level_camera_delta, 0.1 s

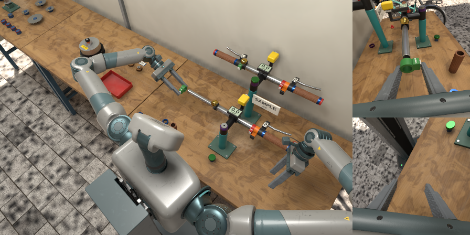R 298 1109 444, -47 86 -19, 31 36 88, 71. L -74 1115 956, 65 53 -54, -64 0 -77, 50. Base. Camera 1279, -8 82 57, 100 9 0

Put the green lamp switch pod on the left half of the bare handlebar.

R500500500500500500500 L502500498500500500490 B500500500
